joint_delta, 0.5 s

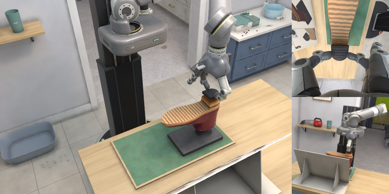R joints -70 67 -84 113 44 91 117, 541 106 233, -1 0 -100, -100 6 1, 41, tips 0 -36 158, 30 103 174, 0 29 160, -30 96 175. Torso joints 880. Camera 1162 -502 909, -69 36 -63, 50 86 -5

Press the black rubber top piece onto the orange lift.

R503511511501515493499485t500515493i500505496m500477489r500499501
